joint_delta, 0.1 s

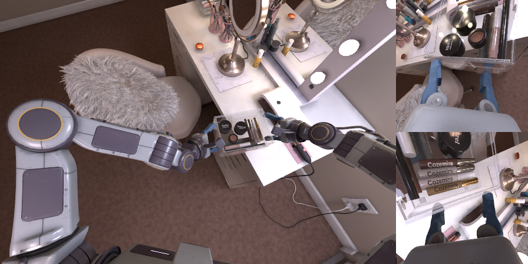R joints 134 16 -9 99 -36 -15 59, 480 -200 883, 38 54 -75, 75 29 59, 72. L joints 112 20 59 123 30 40 95, 405 -12 884, 64 -48 -59, -76 -29 -59, 72. Torso joints 475. Base. Camera 215 10 1412, 36 6 -93, 17 -98 0

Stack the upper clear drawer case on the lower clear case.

R532472518551517535525500 L513565480525437473415500 B500500500
